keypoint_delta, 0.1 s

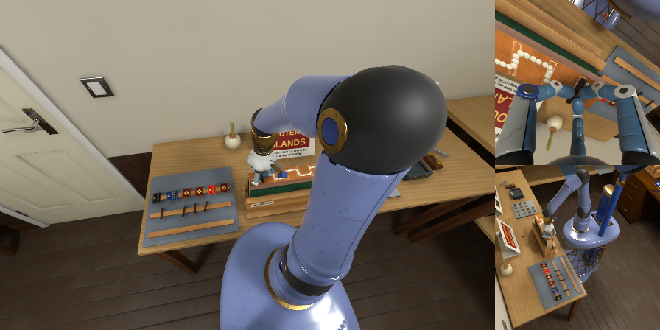R 46 584 374, 0 100 -1, -99 0 -16, 8, tips 0 -13 132, 10 6 132, -9 6 132. Base. Head -10 54. Camera 1596, 0 81 59, 100 0 0

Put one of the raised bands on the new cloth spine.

R499503499492500500508500502t500505497i501496499m500495498 B500500500
